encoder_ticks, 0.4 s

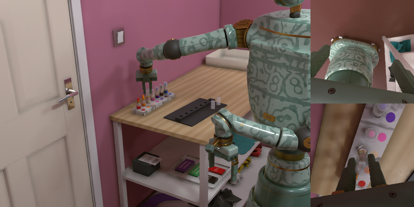R joints 82 34 111 63 -69 -78 48, 256 -736 94, -8 -11 -99, -83 56 1, 21. L joints 26 -5 -44 88 62 -135 97, 385 -5 17, 0 0 -100, 0 -100 0, 110. Torso joints 374. Base. Camera 1239 897 801, -49 -78 -38, -84 55 -4
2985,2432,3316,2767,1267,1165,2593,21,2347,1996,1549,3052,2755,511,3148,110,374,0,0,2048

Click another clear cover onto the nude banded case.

2973,2433,3324,2758,1270,1172,2596,0,2347,1996,1549,3051,2755,511,3148,110,374,0,0,2048
